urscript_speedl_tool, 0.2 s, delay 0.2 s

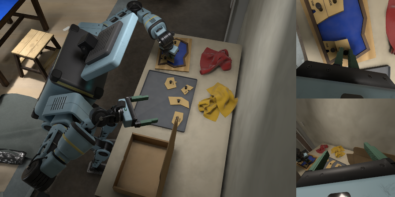R -26 970 632, 93 21 29, 31 -4 -95, 110. L 99 1316 1253, 19 95 25, 80 0 -59, 15. Base. Camera 2180, -3 82 58, 100 3 0

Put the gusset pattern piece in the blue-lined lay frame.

speedl(in_tool([0.000, 0.000, 0.000, 0.00, 0.00, 0.00]), a=5) # right
rq_move(0) # right
speedl(in_tool([-0.015, 0.000, 0.053, 0.00, 0.00, 0.00]), a=5) # left
rq_move(222) # left
set_base([0.000, 0.000, 0.00])
